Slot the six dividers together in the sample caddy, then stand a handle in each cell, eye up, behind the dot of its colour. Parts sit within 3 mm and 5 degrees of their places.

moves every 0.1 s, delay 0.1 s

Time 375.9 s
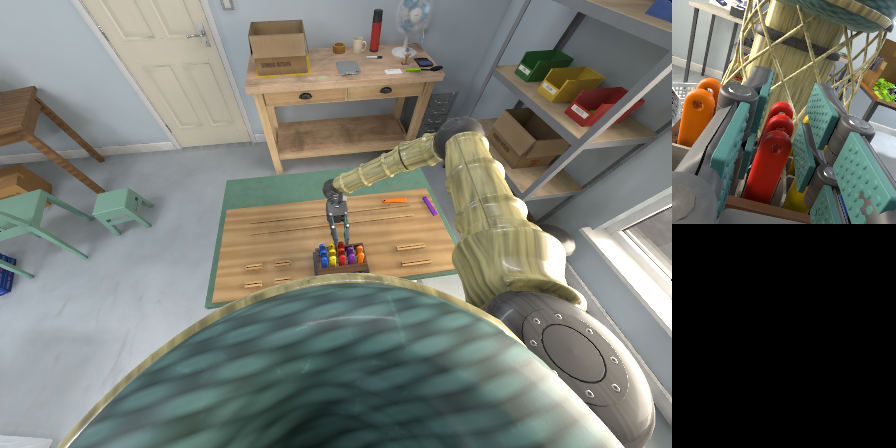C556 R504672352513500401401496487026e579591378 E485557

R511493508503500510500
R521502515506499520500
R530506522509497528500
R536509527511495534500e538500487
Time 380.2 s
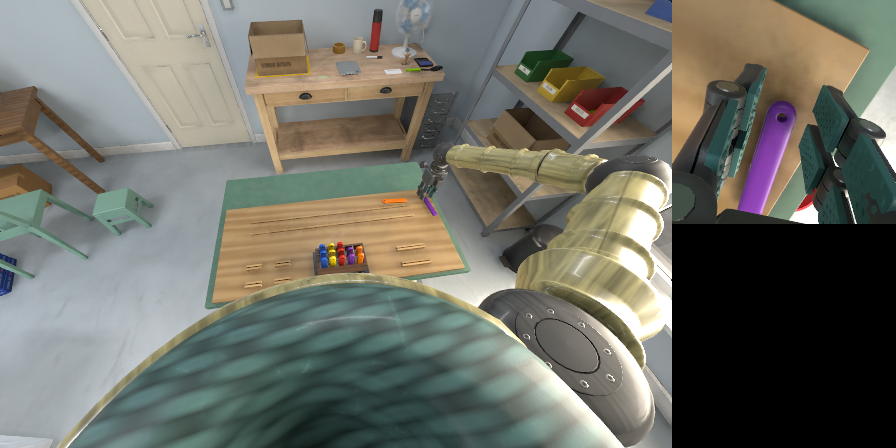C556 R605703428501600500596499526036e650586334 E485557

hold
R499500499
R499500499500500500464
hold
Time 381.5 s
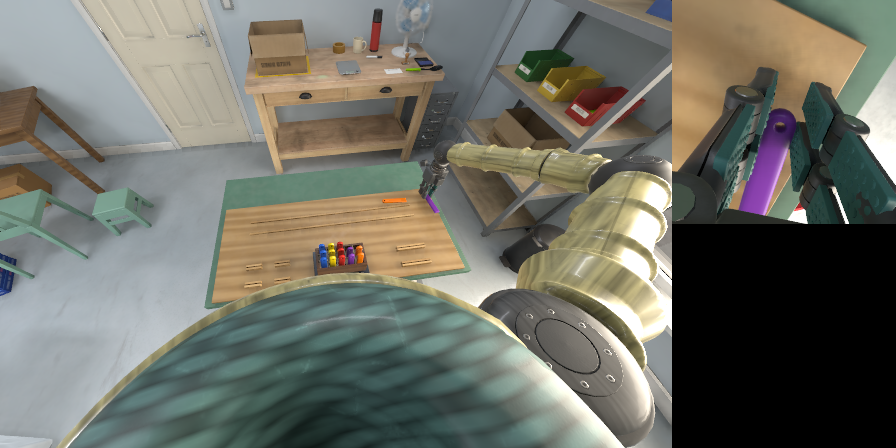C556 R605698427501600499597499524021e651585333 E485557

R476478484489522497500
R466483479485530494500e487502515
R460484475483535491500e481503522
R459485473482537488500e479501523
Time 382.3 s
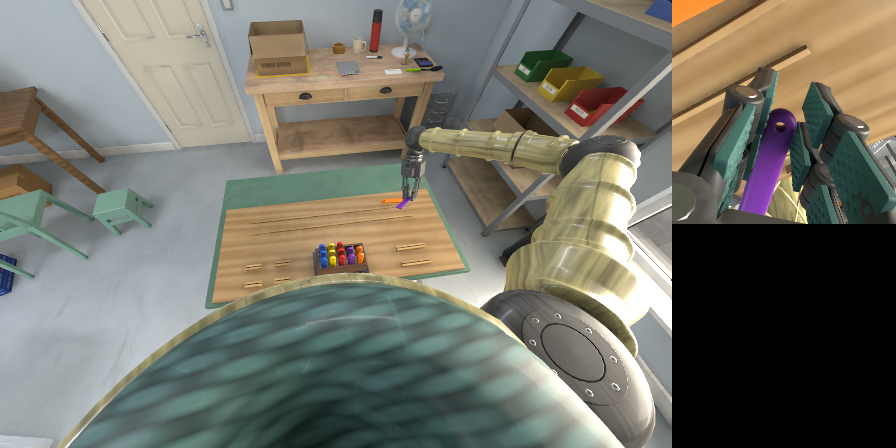C556 R576682408507589454574465443021e640583346 E485557

R457483472484533475500e472506523
R458484472484531472500
R458484473484530470500
R457484473484528468500e463490527
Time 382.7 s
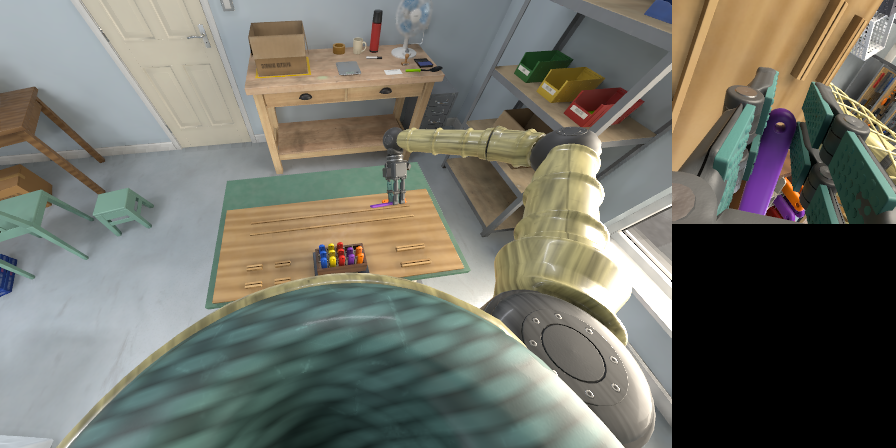C556 R558676397511572431520431431021e628585356 E485557

R457483473484525467500e457478530
R457482473485522465500e452471530
R458482473486521463500e453477526
R458483474487518461500e456487521
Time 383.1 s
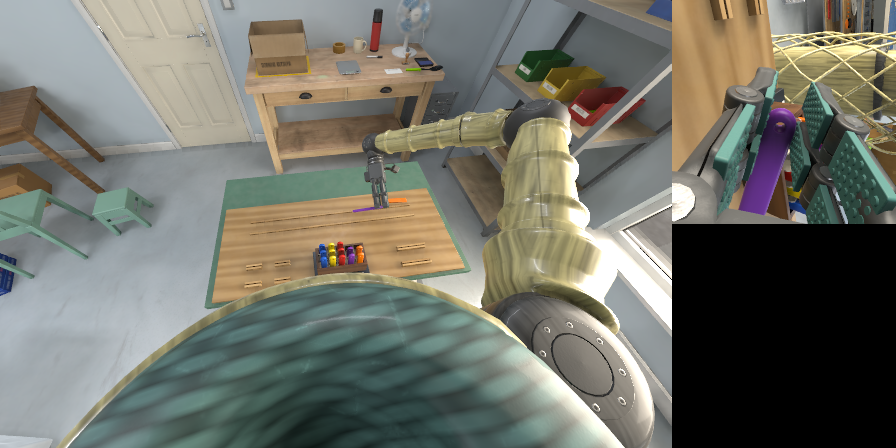C556 R540668385513548413459423451021e611576368 E485557

R458484473486516460500
R458484473486513460500
R459484474486510460500
R462485476488506463500e457497513
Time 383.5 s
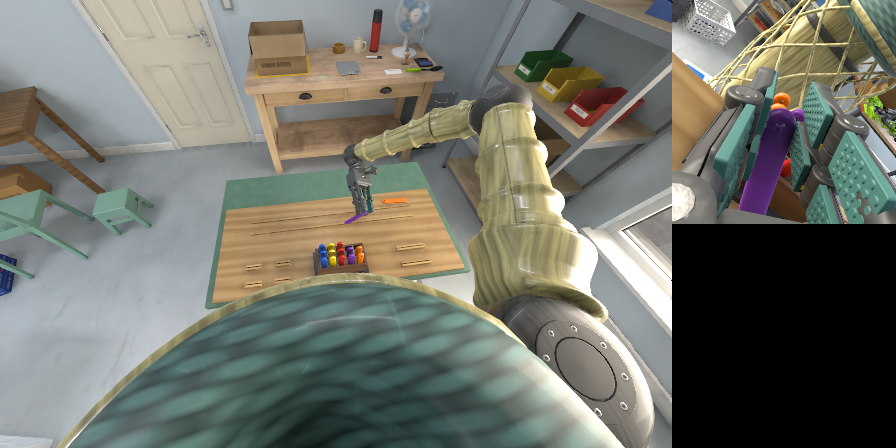C556 R522661373514521403413456478021e592571376 E485557

R468487480490504469500
R478491486492503478500
R487495492495501486500
R494498496498500493500
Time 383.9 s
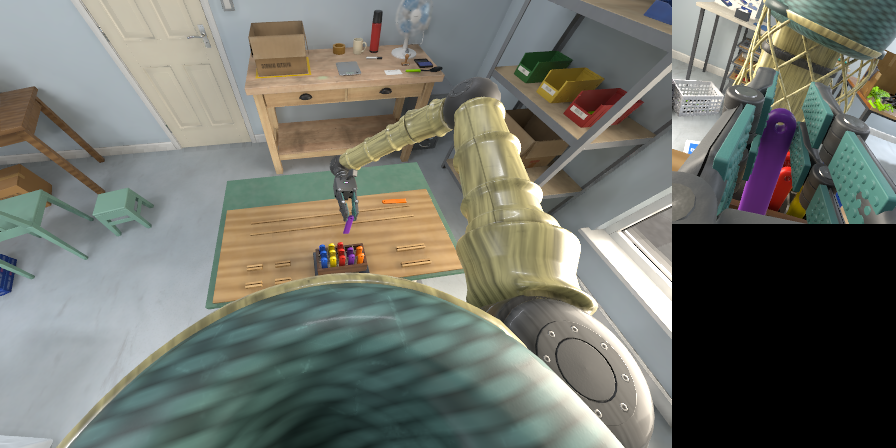C556 R511657366513501401401492487021e576570381 E485557

hold
hold
hold
hold
hold
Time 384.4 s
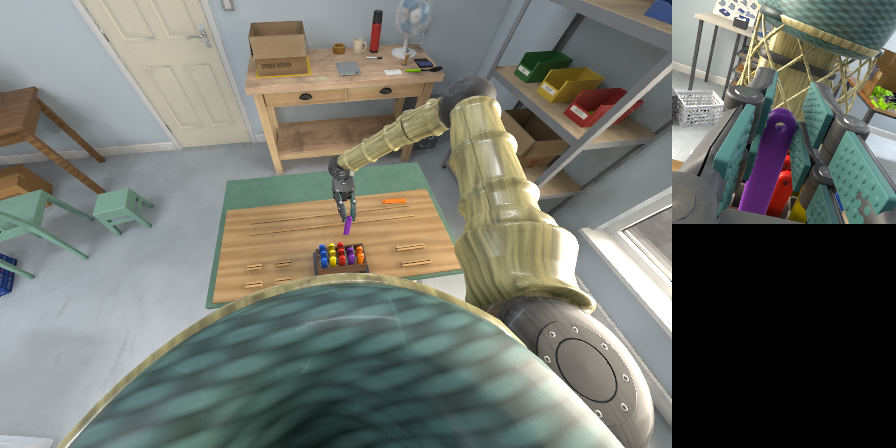C556 R510657365514500401401496486021e574570381 E485557

hold
hold
R501500494
R502500487
R503501478
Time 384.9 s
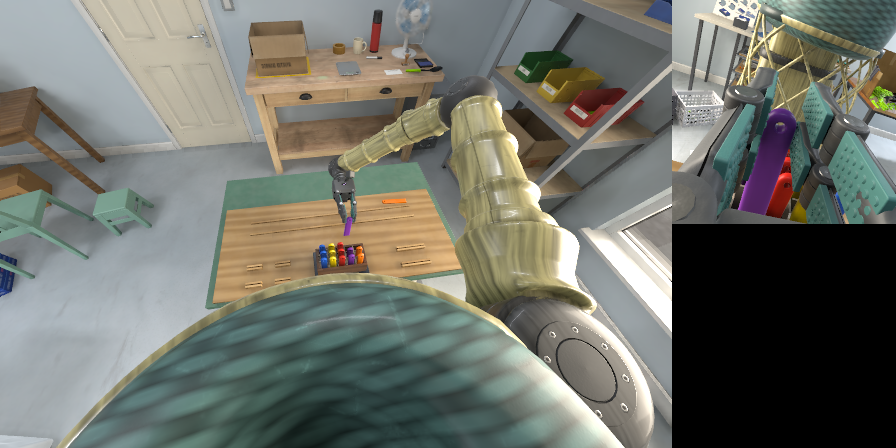C556 R510657364514500401401496486021e574570381 E485557

R503502472500501499500e510499498
R503509477e509504498
R502517486e502512500
R501526494e495517501
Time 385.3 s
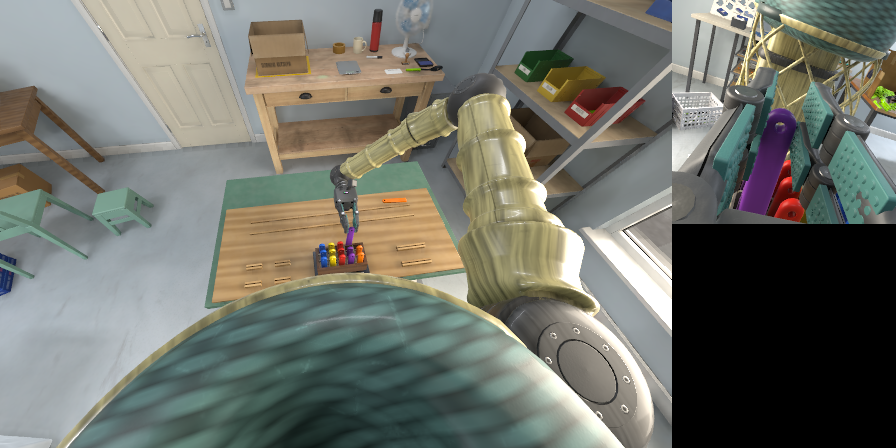C556 R511658354513500401401497487021e578568380 E485557

R500533499e489523502
R500533500e491525501
R500528499
R499522499
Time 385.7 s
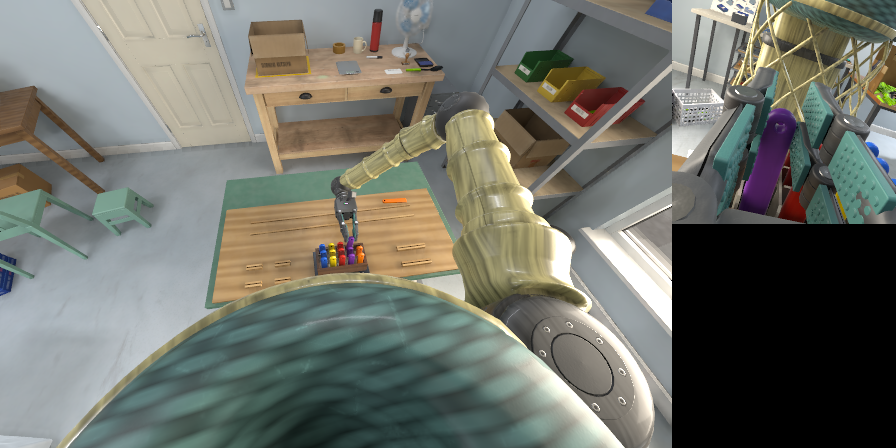C556 R512672353513499401401497487021e574578381 E485557

R499515499
R499509499
R500504500
hold
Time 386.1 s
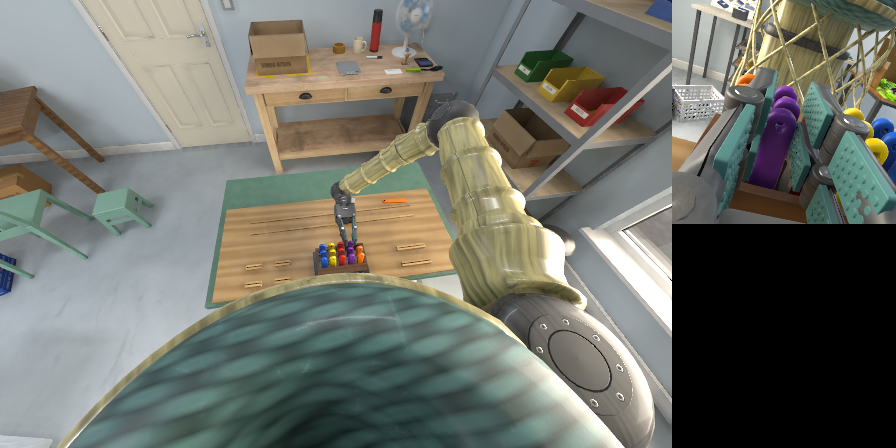C556 R511678353513499401401497487021e572583381 E485557

hold
hold
R500500500501499499510
R500500500501499499505
R499500500501500500500
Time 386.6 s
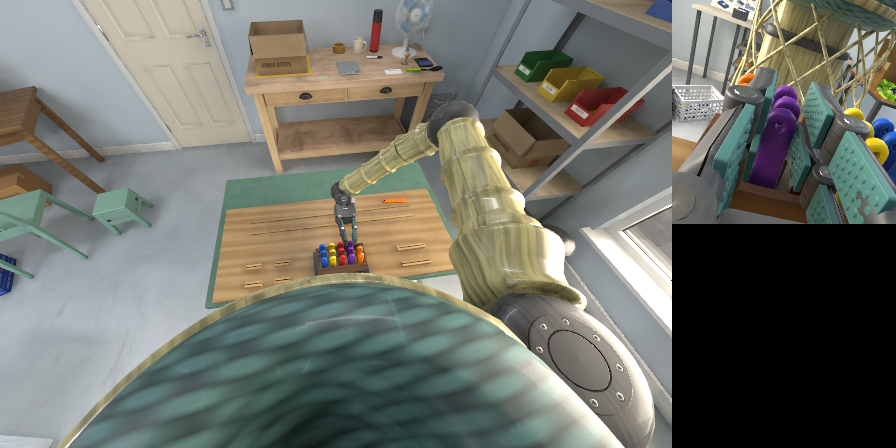C556 R512678353513499401401497487026e571583381 E485557

hold
hold
hold
hold
hold
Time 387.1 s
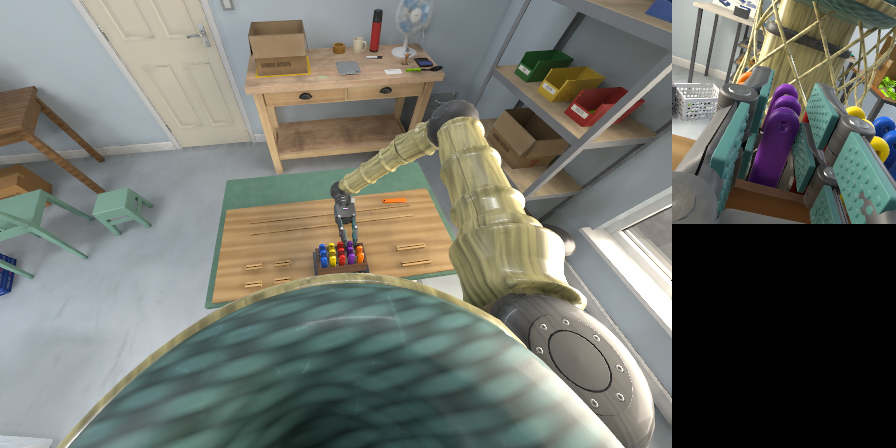C556 R511678353513500401401497487026e571583381 E485557

R500493500
R500486500
R500477500e508485500
R501474500500500499510e511483499
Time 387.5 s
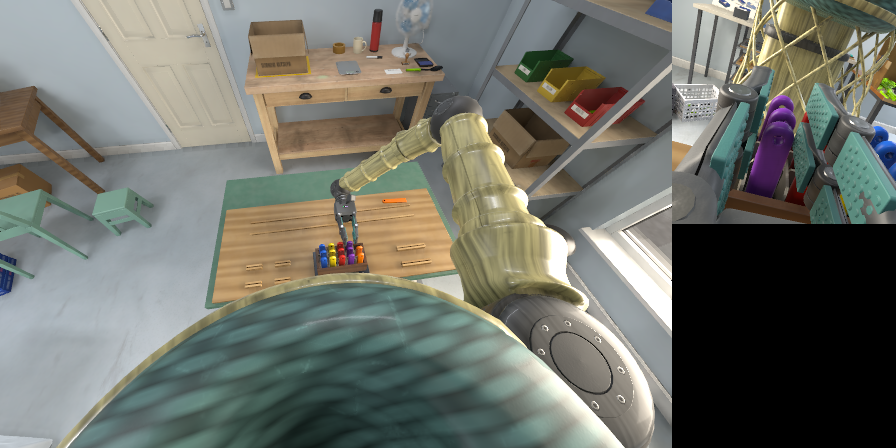C556 R511674353513500401401497487026e572580381 E485557

R504481505504500497500
R507494511509501493500
R513505521516502487500
R519511531523503481500
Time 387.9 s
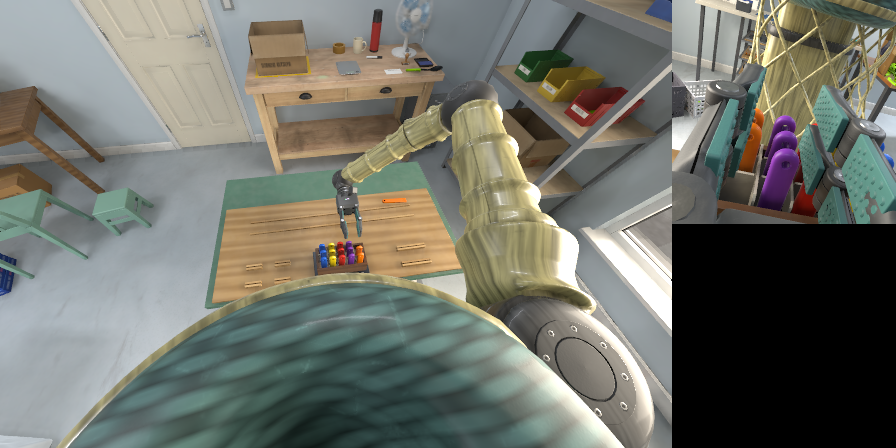C556 R514668356513509401401506488036e576572381 E485557

R524514538528506477500e504462497
R526516541532510476500e507460495
R527517543533513477500e505459494
R527516544533516478500e504460493
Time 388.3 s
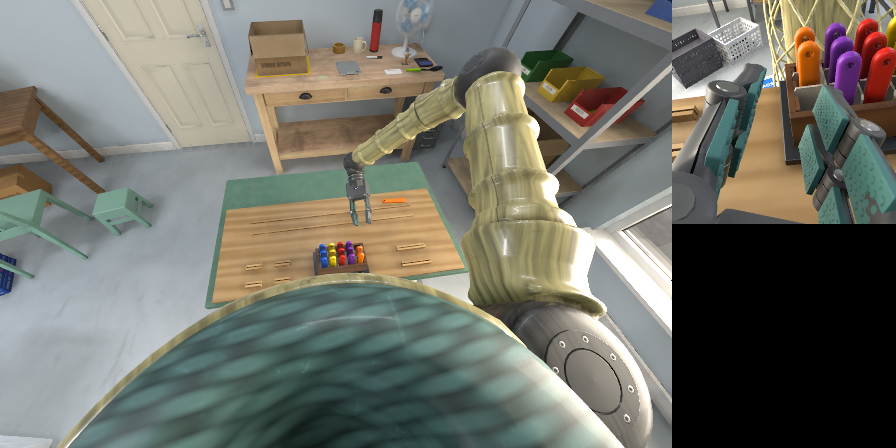C556 R525675373511545412409541510036e577556379 E485557

R527516544533519479500e505460491
R527516544533521481500e504463491
R527515544532523484500
R527515544532525487500
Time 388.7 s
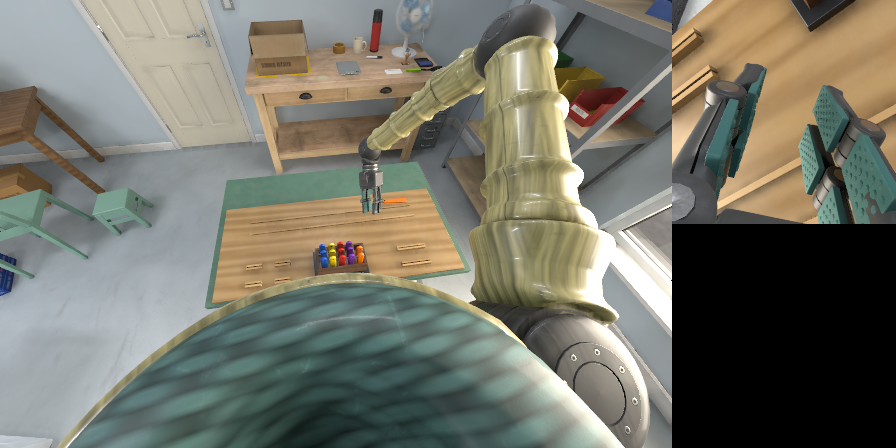C556 R537683393507579439434549557036e579541376 E485557

R527516544532528490500
R526515544531529493500
R524513540527527496500e492484496
R520511533523523499500
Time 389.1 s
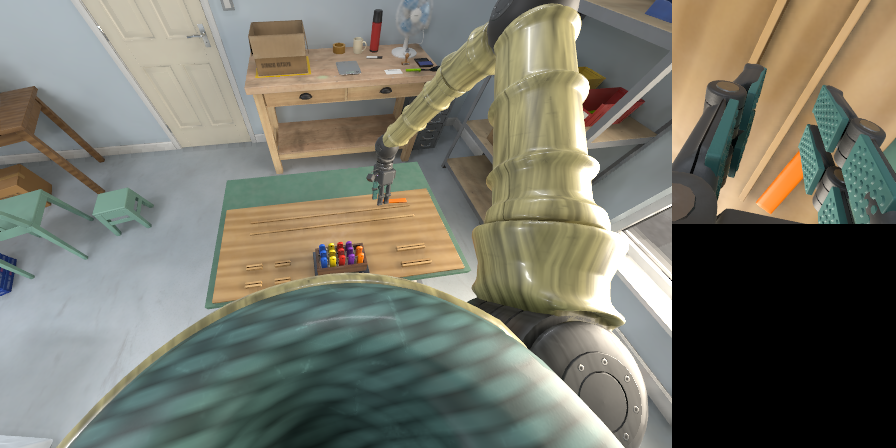C556 R548689412502598478472522594036e577529373 E485557

R515508523517516500500
R508505514511510500500
R502503506506505500500
hold
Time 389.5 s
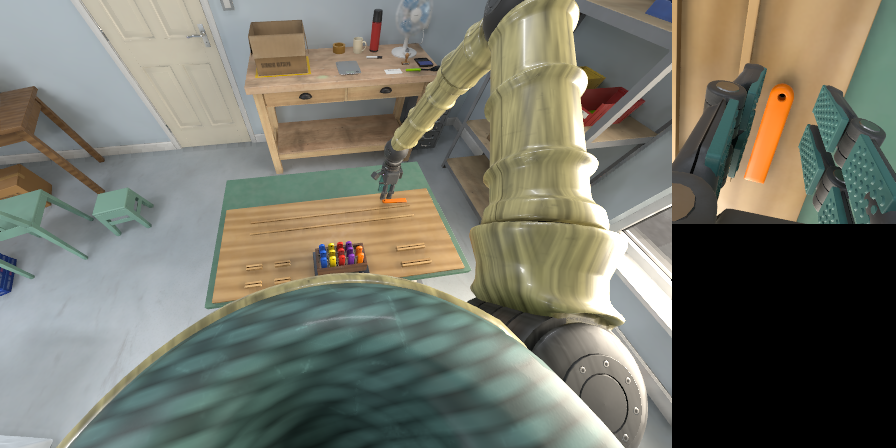C556 R554692421500600499494500600036e573526373 E485557

R500500499
hold
hold
hold
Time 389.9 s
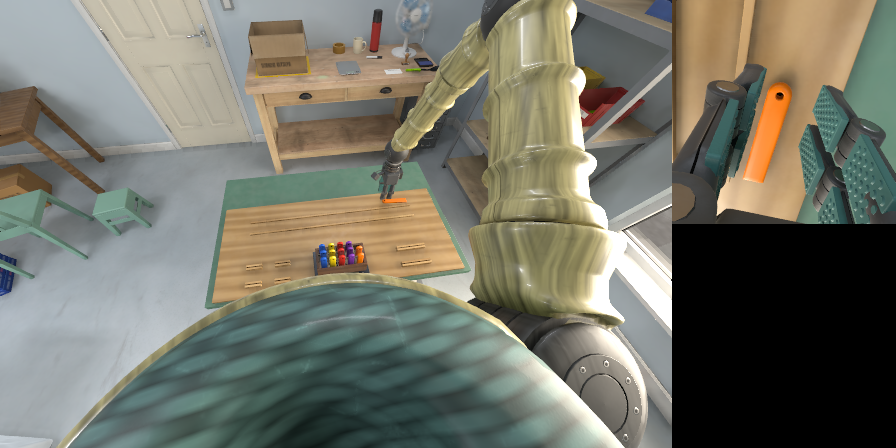C556 R554693421500600500494500600036e572526373 E485557

R500504499500500500492
R500510499
R500520499499500500500
R500527500
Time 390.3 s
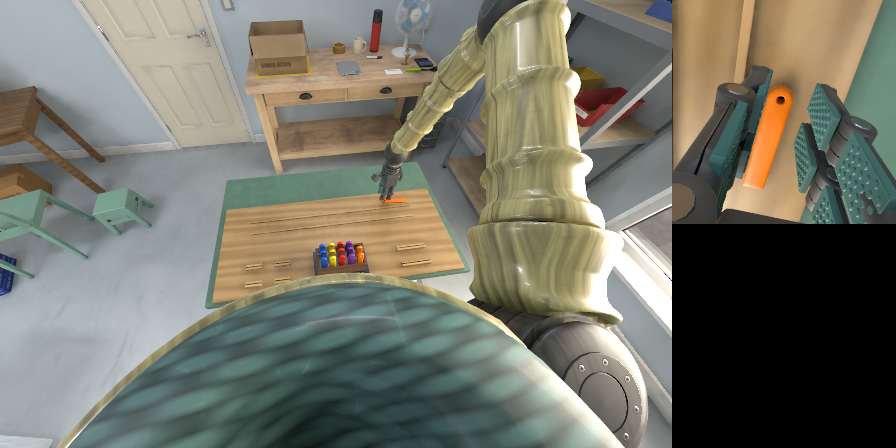C556 R554696421500600500494500600028e572527374 E485557

R500526499
R499519500e500517505
R499510499
R500504499
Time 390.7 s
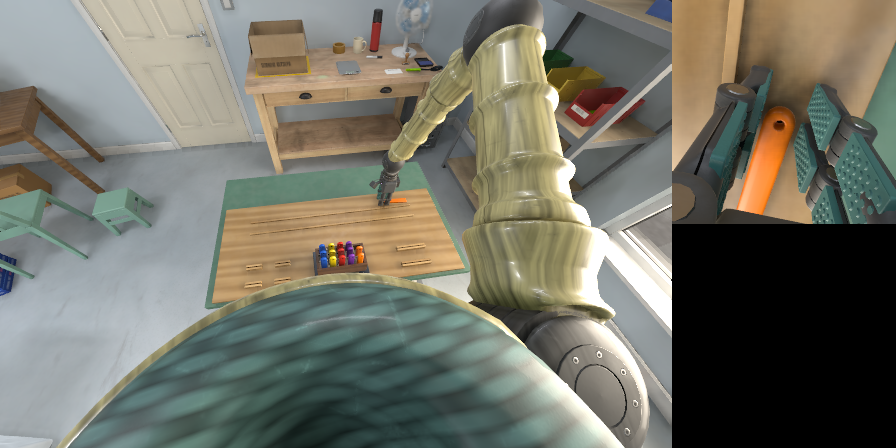C556 R554706421500600499494501600028e571537377 E485557

hold
hold
hold
R500502500500500500490
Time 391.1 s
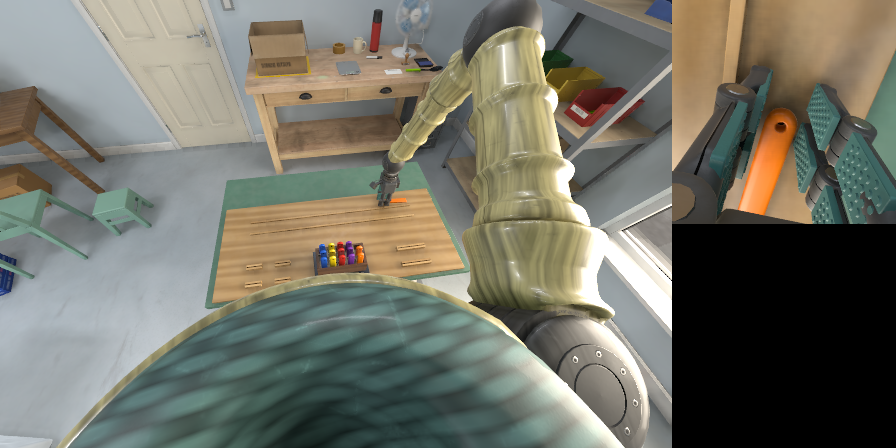C556 R555706421500600500494500600028e571537377 E485557

R500502500500500500490
R500501500500500500490
R500501500500500500490
R500501500500500500490
R500501500500500500490
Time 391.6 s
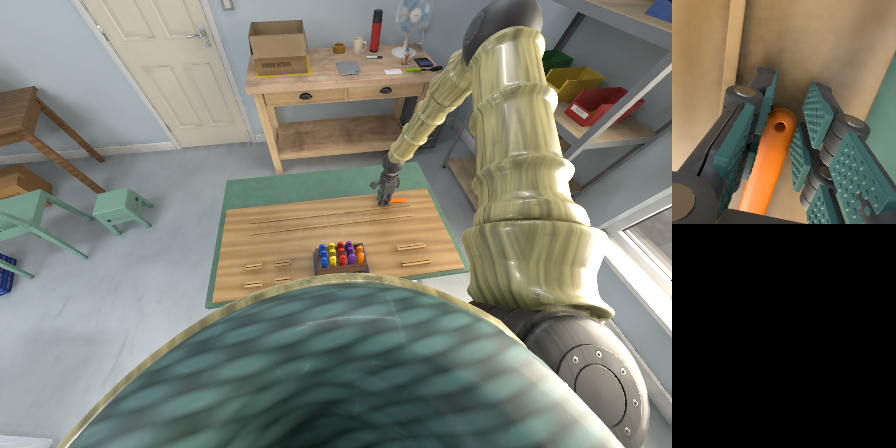C556 R555706421500600500494500600022e571537377 E485557

hold
hold
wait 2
R500495500
R500487500
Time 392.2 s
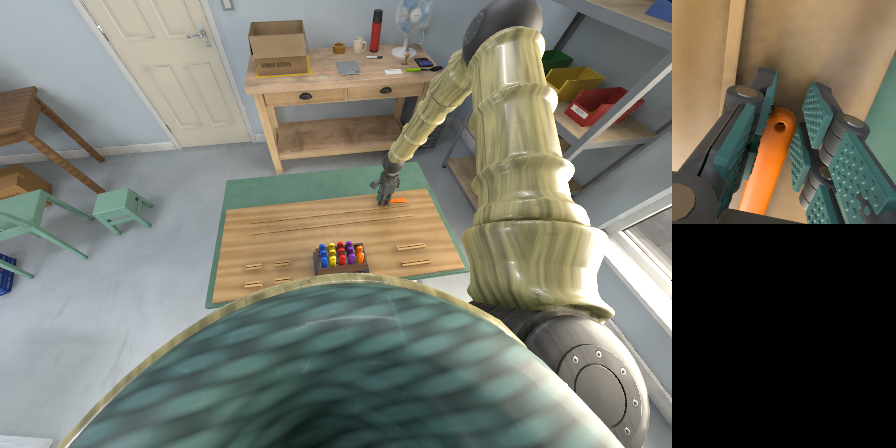C556 R555706421500600500494500600021e571537377 E485557

R498475498498498500500
R496467493495495499500
R491467485489489499500
R485472478483482500500e520495494
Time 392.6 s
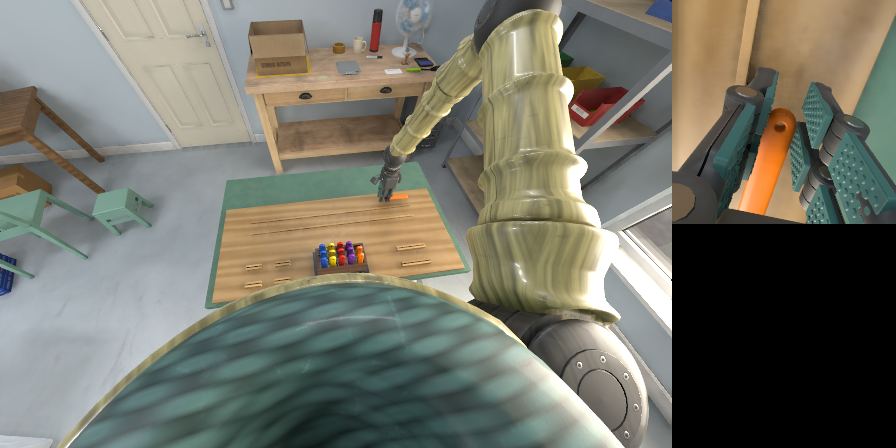C556 R554697420500600497491503600021e573530374 E485557

R480476471476475502500e522508498
R477476466470470504500e515517502
R475476462467470508500
R474476461466471511500
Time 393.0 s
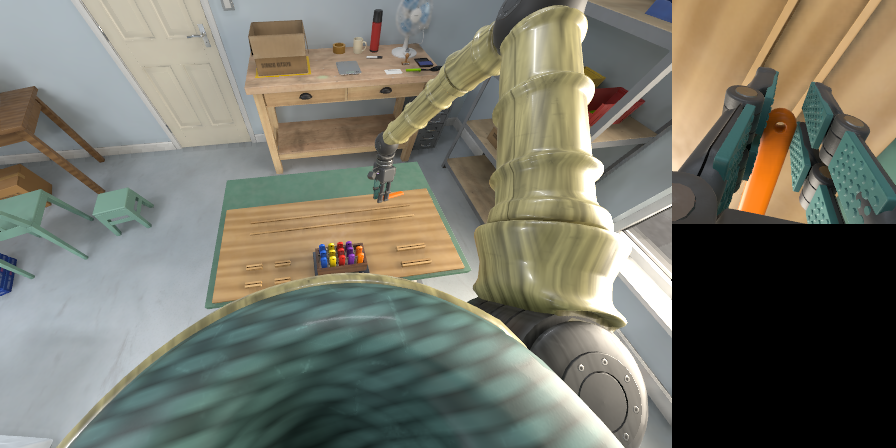C556 R546685408504594465457533584021e580530373 E485557

R473474461466473515500
R474474462465475518500
R475474462465478521500e498536509
R474475462465481523500e498537508
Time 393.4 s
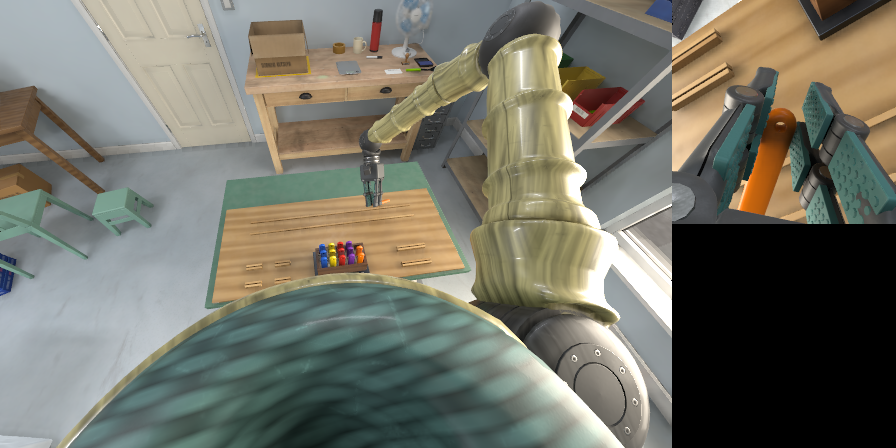C556 R535674392510568427421550536021e580541376 E485557

R474475462464485525500e498540507
R474474463464488526500e498541506
R477476467467492524500
R480480472472495521500
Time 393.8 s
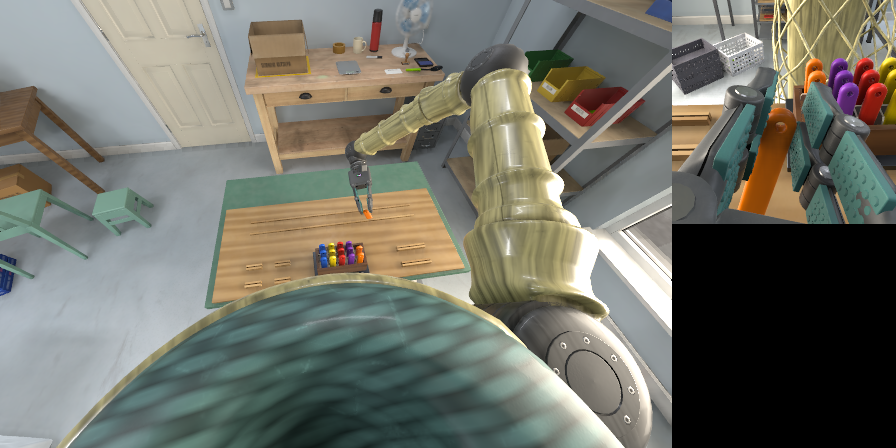C556 R524662376513528405403524494021e579557379 E485557

R486486479479498516500
R491492487487500510500
R496496494494500505500
hold
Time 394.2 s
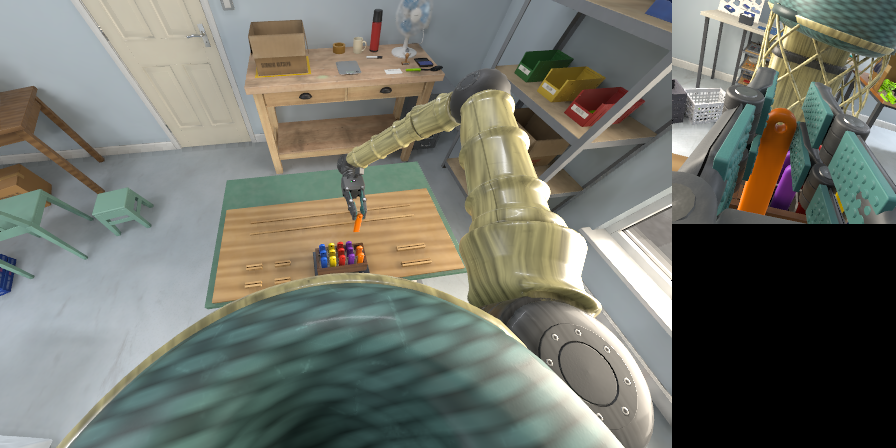C556 R518656367514501401401497486021e578567380 E485557

R499500499
hold
hold
hold
R500500494
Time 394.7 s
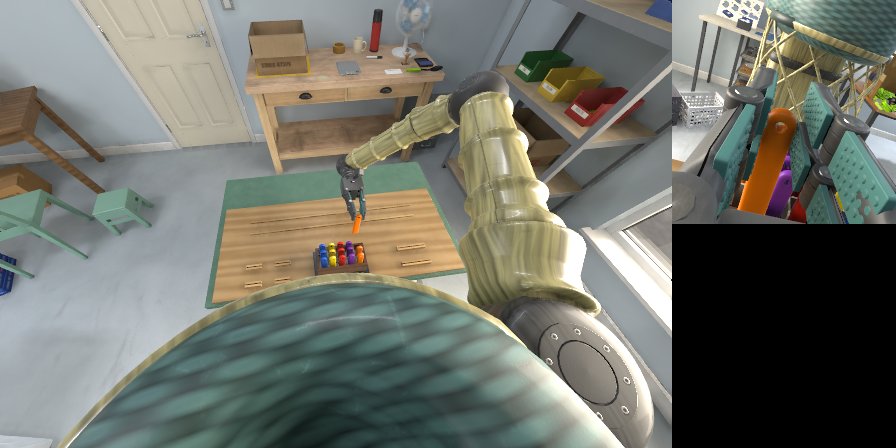C556 R518656366514500401401495486021e578567380 E485557

R501500487
R503500478500500499500e512498497
R504502473
R503510477
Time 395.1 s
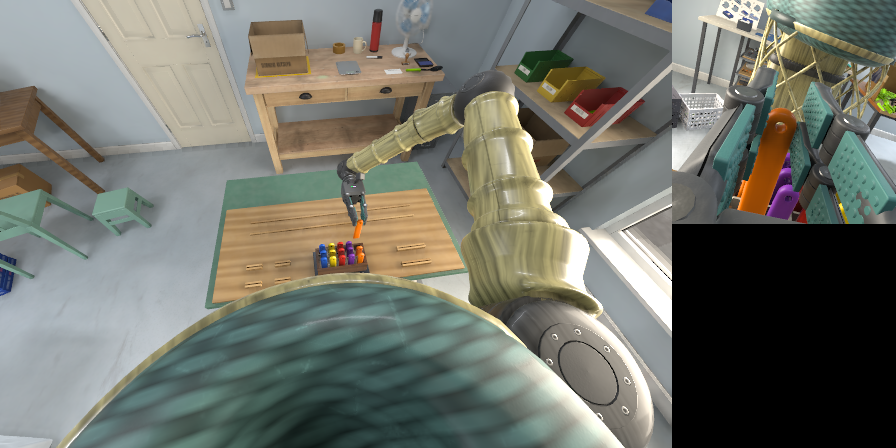C556 R519656359514500401401496486021e581567379 E485557

R502519486
R500527494
R500532499
R500532500e493524501
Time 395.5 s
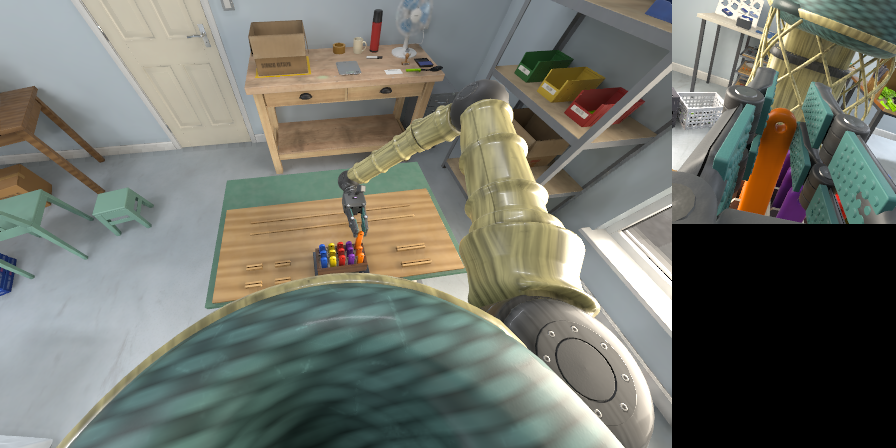C556 R519665354514499401401496486021e581571379 E485557

R500528499
R500522499
R499515499
R499508500
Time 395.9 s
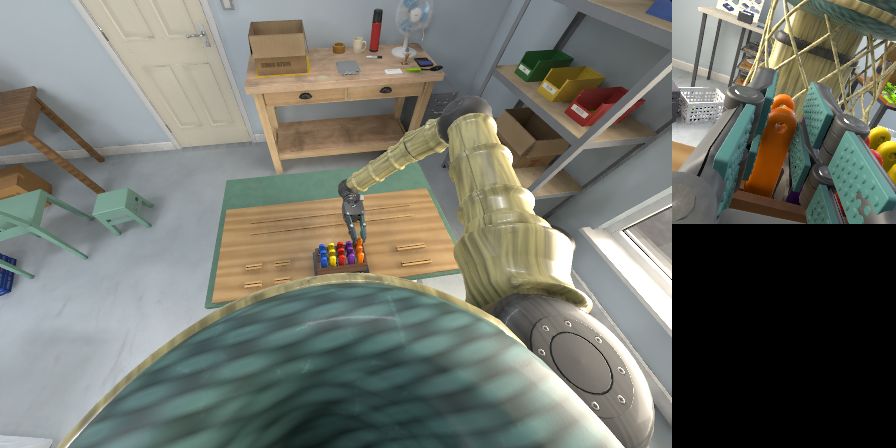C556 R519676354514499401401496486021e577580380 E485557

R500503499
R500501499
hold
hold
R500500500500500500510
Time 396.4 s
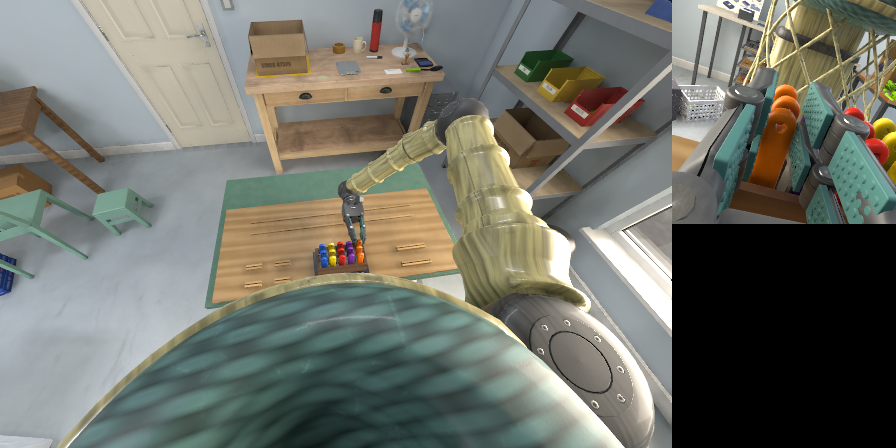C556 R519678354514500401401496486021e576582380 E485557

R500500500500500500505
hold
hold
hold
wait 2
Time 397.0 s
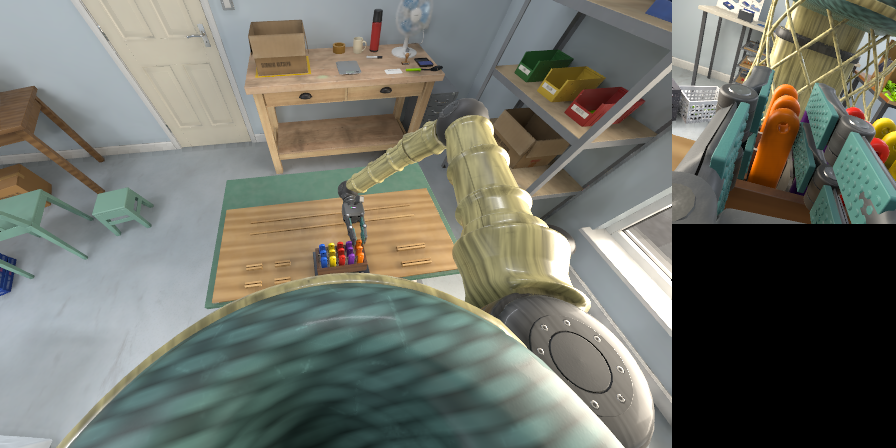C556 R520678354514500401401496486026e576582380 E485557

hold
R500493499
R500486499
R500478500e509485499
R499473500501501500540e513481498
